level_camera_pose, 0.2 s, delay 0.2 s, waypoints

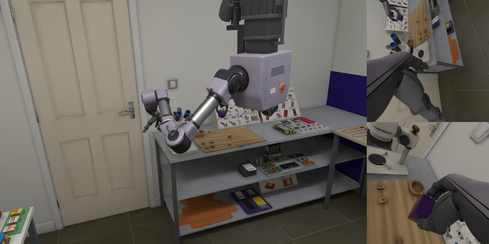R 272 628 1998, 1 100 0, -88 0 47, 43, tips 15 18 124, 23 76 125, 5 76 125, -12 43 55, -28 40 50. L -198 525 1403, -42 90 7, -61 -23 -76, 96, tips 15 12 123, 26 -106 124, 5 -106 125, -16 -106 122, -40 -102 103. Base. Camera 1639, -2 33 94, 100 5 0
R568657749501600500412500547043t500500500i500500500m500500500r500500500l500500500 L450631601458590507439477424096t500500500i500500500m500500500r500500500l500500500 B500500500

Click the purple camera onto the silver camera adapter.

R540642739500600500403500523029t505543484i498477495m500478493l500499500 L450631601458591507439478424096i500499500 B500501500
